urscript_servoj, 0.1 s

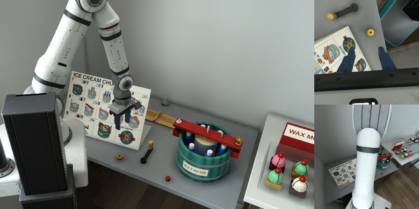R joints 69 23 144 0 13 70, 173 -289 945, 0 0 -100, -66 75 0, 50. Torso joints 599. Base. Camera -899 -158 1852, 78 -20 -59, -21 -98 6
servoj([1.1982, 0.4089, 2.5130, 0.0083, 0.2212, 1.2147])
rq_move(139)
set_torso([0.599])
set_base([0.000, 0.000, 0.0000])

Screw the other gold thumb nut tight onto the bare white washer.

servoj([1.2004, 0.5869, 2.5166, 0.0335, 0.0380, 1.1869])
